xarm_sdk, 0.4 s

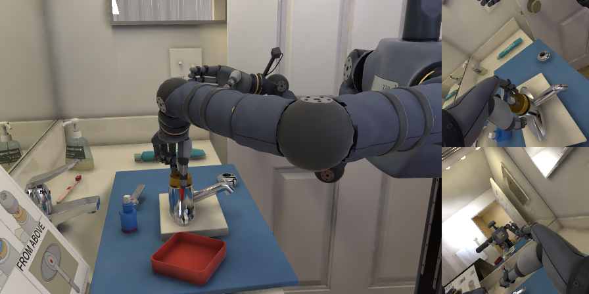R 494 -227 290, 62 78 -5, 75 -58 31, 96, tips 15 -12 123, 21 106 124, 4 106 125, -13 107 122, -28 104 102. L 562 31 117, -1 0 -100, -23 97 1, 57, tips 15 -10 124, 23 -83 125, 7 -83 125, -10 -41 65, -22 -39 59. Base. Camera 493 870 453, -2 -95 -31, -100 3 -1
right.set_servo_cartesian([493.7, -226.7, 290.1, 100.1, -71.9, 131.8])
right.set_gripper_position(850)
right.move_thumb(15.0, -12.0, 123.1)
right.move_index(21.1, 105.7, 124.2)
right.move_middle(4.0, 106.3, 125.3)
right.move_ring(-12.5, 106.7, 121.6)
right.move_little(-28.1, 104.4, 102.2)
left.set_servo_cartesian([561.6, 31.5, 117.3, 179.7, -0.3, -167.0])
left.set_gripper_position(507)
left.move_thumb(15.1, -10.4, 124.5)
left.move_index(23.4, -82.7, 125.4)
left.move_middle(6.6, -82.7, 124.9)
left.move_ring(-9.9, -40.7, 65.4)
left.move_little(-21.6, -39.2, 59.2)
base.move(0.0, 0.0, 0.0)

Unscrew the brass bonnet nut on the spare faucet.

right.set_servo_cartesian([493.8, -227.0, 289.7, 100.0, -72.0, 131.8])
left.set_servo_cartesian([561.9, 32.2, 115.6, 179.7, -0.3, -212.3])
left.set_gripper_position(512)
left.move_thumb(15.2, -10.5, 124.5)
left.move_middle(6.6, -83.3, 124.9)
left.move_ring(-9.9, -40.6, 64.6)
left.move_little(-21.3, -39.1, 58.7)
base.move(0.1, 0.0, 0.0)
